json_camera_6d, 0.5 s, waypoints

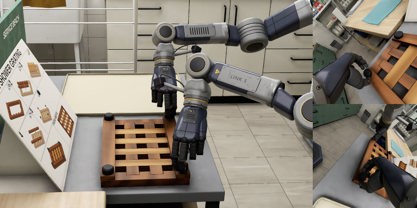R 39 22 1453, -1 91 41, 4 41 -91, 30, tips 15 25 123, 24 70 125, 7 70 124, -10 40 65, -21 39 59. L 64 142 1176, -2 91 41, 27 -39 88, 32, tips 15 -23 124, 24 -70 125, 6 -71 125, -10 -40 66, -21 -39 59. Base. Camera 1545, 2 -91 -41
{"right": {"position": [0.039, 0.022, 1.453], "rotation": [0.999, -0.004, 0.045, 0.042, 0.409, -0.912], "gripper": 0.030, "thumb": [0.015, 0.025, 0.123], "index": [0.024, 0.070, 0.125], "middle": [0.007, 0.070, 0.124], "ring": [-0.010, 0.040, 0.065], "little": [-0.021, 0.039, 0.059]}, "left": {"position": [0.064, 0.142, 1.176], "rotation": [-0.963, -0.128, 0.237, 0.268, -0.387, 0.882], "gripper": 0.032, "thumb": [0.015, -0.023, 0.124], "index": [0.024, -0.070, 0.125], "middle": [0.006, -0.071, 0.125], "ring": [-0.010, -0.040, 0.066], "little": [-0.021, -0.039, 0.059]}, "base": [0.000, 0.000, 0.000]}

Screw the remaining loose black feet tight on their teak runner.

{"right": {"position": [0.039, 0.025, 1.454], "rotation": [0.999, -0.003, 0.045, 0.042, 0.409, -0.912], "gripper": 0.031, "thumb": [0.015, 0.026, 0.124], "index": [0.024, 0.068, 0.126], "middle": [0.007, 0.069, 0.125], "ring": [-0.010, 0.040, 0.065], "little": [-0.021, 0.039, 0.060]}, "left": {"position": [0.063, 0.146, 1.177], "rotation": [-0.963, -0.128, 0.237, 0.269, -0.387, 0.882], "gripper": 0.031, "thumb": [0.015, -0.025, 0.124], "index": [0.024, -0.068, 0.125], "middle": [0.006, -0.069, 0.125], "ring": [-0.010, -0.040, 0.066], "little": [-0.021, -0.039, 0.059]}, "base": [0.000, 0.000, 0.000]}
